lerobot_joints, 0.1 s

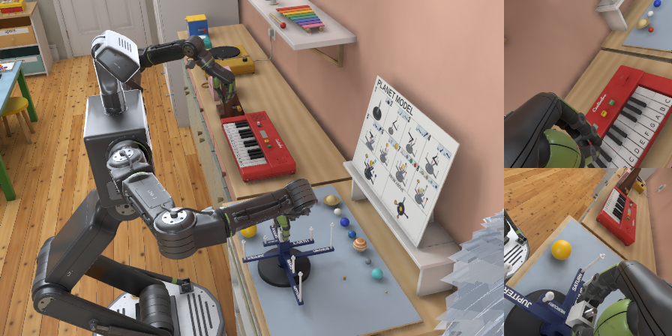R joints 99 76 -98 90 129 -81 -79, 412 -367 922, 1 2 -100, 1 100 2, 21, tips 15 27 124, 24 63 126, 7 63 126, -10 43 56, -22 41 51. L joints 131 86 -110 125 95 -71 16, 390 312 1015, 0 0 -100, -91 42 0, 0, tips 15 -43 124, 24 -51 125, 5 -51 125, -10 -41 61, -22 -40 55. Torso joints 345. Base. Camera 134 -1364 1802, 17 82 -54, 97 -23 -5
{"right_j1.pos": 98.7, "right_j2.pos": 76.3, "right_j3.pos": -98.2, "right_j4.pos": 89.7, "right_j5.pos": 129.0, "right_j6.pos": -81.2, "right_j7.pos": -79.1, "right_grip.pos": 21, "right_thumb_x.pos": 15.5, "right_thumb_y.pos": 27.4, "right_thumb_z.pos": 124.4, "right_index_x.pos": 23.7, "right_index_y.pos": 62.8, "right_index_z.pos": 125.6, "right_middle_x.pos": 6.5, "right_middle_y.pos": 63.0, "right_middle_z.pos": 125.7, "right_ring_x.pos": -9.9, "right_ring_y.pos": 43.0, "right_ring_z.pos": 55.8, "right_little_x.pos": -21.6, "right_little_y.pos": 41.3, "right_little_z.pos": 50.8, "left_j1.pos": 131.4, "left_j2.pos": 86.2, "left_j3.pos": -109.6, "left_j4.pos": 124.6, "left_j5.pos": 95.1, "left_j6.pos": -70.5, "left_j7.pos": 15.5, "left_grip.pos": 0, "left_thumb_x.pos": 14.9, "left_thumb_y.pos": -42.6, "left_thumb_z.pos": 123.8, "left_index_x.pos": 23.5, "left_index_y.pos": -51.0, "left_index_z.pos": 125.3, "left_middle_x.pos": 5.5, "left_middle_y.pos": -50.6, "left_middle_z.pos": 124.7, "left_ring_x.pos": -9.7, "left_ring_y.pos": -41.3, "left_ring_z.pos": 60.6, "left_little_x.pos": -21.6, "left_little_y.pos": -40.3, "left_little_z.pos": 55.1, "t1.pos": 344.5, "forward.pos": 0.0, "left.pos": 0.0, "turn_left.pos": 0.0}

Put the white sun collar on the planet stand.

{"right_j1.pos": 98.6, "right_j2.pos": 76.3, "right_j3.pos": -98.3, "right_j4.pos": 89.7, "right_j5.pos": 129.0, "right_j6.pos": -81.0, "right_j7.pos": -79.2, "right_grip.pos": 31, "right_thumb_x.pos": 15.4, "right_thumb_y.pos": 21.0, "right_thumb_z.pos": 124.3, "right_index_x.pos": 23.7, "right_index_y.pos": 70.9, "right_index_z.pos": 125.5, "right_middle_x.pos": 6.5, "right_middle_y.pos": 71.1, "right_middle_z.pos": 125.6, "right_ring_x.pos": -9.9, "right_ring_y.pos": 42.6, "right_ring_z.pos": 56.7, "right_little_x.pos": -21.2, "right_little_y.pos": 41.3, "right_little_z.pos": 50.8, "left_j1.pos": 131.4, "left_j2.pos": 86.2, "left_j3.pos": -109.5, "left_j4.pos": 124.6, "left_j5.pos": 95.1, "left_j6.pos": -70.5, "left_j7.pos": 15.5, "left_grip.pos": 0, "left_thumb_x.pos": 15.1, "left_thumb_y.pos": -45.2, "left_thumb_z.pos": 123.0, "left_index_x.pos": 23.6, "left_index_y.pos": -48.6, "left_index_z.pos": 124.9, "left_middle_x.pos": 6.3, "left_middle_y.pos": -48.5, "left_middle_z.pos": 124.1, "left_ring_x.pos": -9.7, "left_ring_y.pos": -41.3, "left_ring_z.pos": 60.6, "left_little_x.pos": -20.7, "left_little_y.pos": -40.1, "left_little_z.pos": 54.4, "t1.pos": 344.4, "forward.pos": 0.0, "left.pos": 0.0, "turn_left.pos": 0.0}
